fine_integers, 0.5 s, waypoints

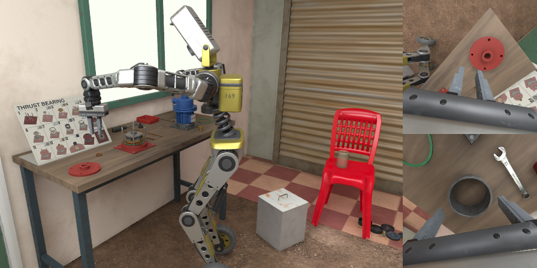R 290 -623 103, 0 0 -100, 86 52 0, 110. L 500 330 182, 0 0 -100, 100 1 0, 24. Base. Camera -91 1579 591, 10 -95 -31, -99 -11 0
29015,-62330,10323,15445,27308,22,11000,50001,33049,18221,-22090,-22288,32,2378,0,0,0

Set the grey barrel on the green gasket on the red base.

29005,-62123,5189,15452,27312,20,11000,50006,33038,18223,-22091,-22284,30,2378,-2,2,0
